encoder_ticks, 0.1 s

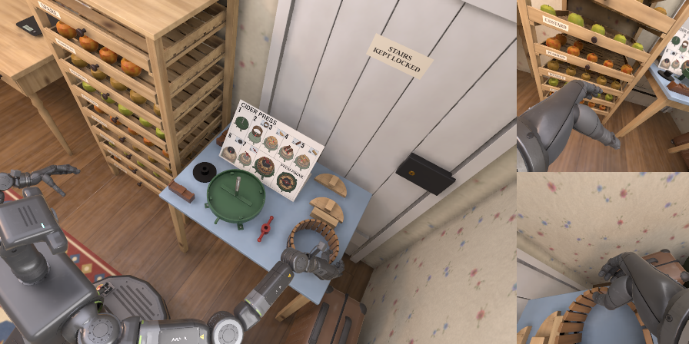R joints 80 46 -56 50 22 -56 134, 747 -585 123, 84 -2 -54, -14 -97 -18, 34, tips 15 22 124, 21 71 125, 4 71 125, -12 71 122, -27 74 109. L joints -31 21 60 120 97 -65 12, 282 436 23, 41 -71 -57, -86 -50 0, 96, tips 15 12 123, 21 -106 124, 4 -106 125, -13 -107 122, -28 -104 102. Torso joints 176. Base. Camera 194 -489 1225, 48 27 -83, 64 -75 13
2956,2572,1416,2611,2297,1409,3567,34,15,22,124,21,71,125,4,71,125,-12,71,122,-27,74,109,1690,2282,2736,3414,3146,1309,2185,96,15,12,123,21,-106,124,4,-106,125,-13,-107,122,-28,-104,102,176,0,0,2048

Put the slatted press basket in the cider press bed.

2930,2561,1411,2591,2279,1447,3591,33,15,23,124,21,70,125,4,71,125,-12,70,122,-27,73,109,1690,2282,2736,3414,3146,1309,2185,96,15,12,123,21,-106,124,4,-106,125,-13,-107,122,-28,-104,102,176,0,0,2048
